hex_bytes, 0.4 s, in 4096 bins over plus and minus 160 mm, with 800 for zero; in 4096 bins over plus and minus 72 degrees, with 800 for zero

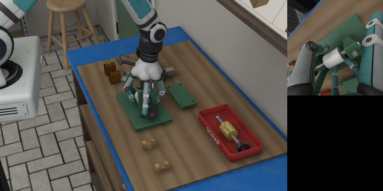R -58 931 1289, -19 98 -10, 92 21 32, 57, tips 0 -37 146, 111 -36 131, 21 29 146, -21 30 146, -118 -39 123. Base. Camera 986, -3 58 81, 100 6 0

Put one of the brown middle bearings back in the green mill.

7FE7F17A3800800800A3C80080080080E7FA7ED80080080080080080084481B852800800800
